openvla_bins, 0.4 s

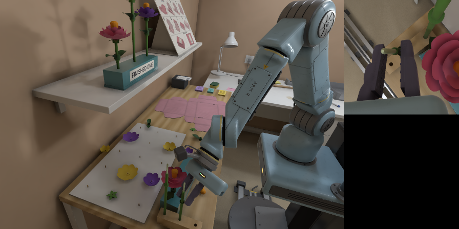R 27 201 462, -57 82 -8, -66 -40 63, 18. Base. Camera 535, 6 -87 -50

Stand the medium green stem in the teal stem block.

128 128 128 128 128 128 23 128 128 128
